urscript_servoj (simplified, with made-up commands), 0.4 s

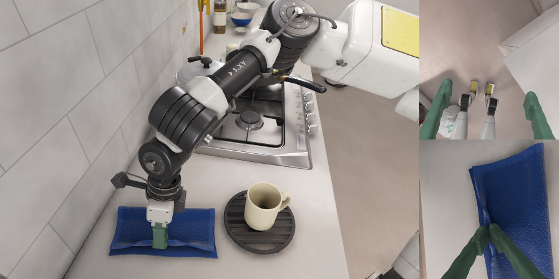R joints -37 139 52 68 -59 20 155, 736 -471 894, 21 6 -97, -55 -82 -17, 2. L joints 163 -2 -111 94 -64 38 -172, 513 -18 1035, 0 0 -100, 0 -100 0, 124. Torso joints 347. Camera 791 -181 1456, -40 -62 -67, -84 55 0
right: servoj([-0.6402, 2.4225, 0.9124, 1.1909, -1.0282, 0.3457, 2.7064])
right: rq_move(250)
left: servoj([2.8457, -0.0378, -1.9418, 1.6418, -1.1183, 0.6588, -3.0097])
left: rq_move(0)
set_torso([0.347])

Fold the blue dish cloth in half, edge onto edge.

right: servoj([-0.6765, 2.4393, 0.9637, 1.1587, -1.0462, 0.3305, 2.6948])
right: rq_move(255)
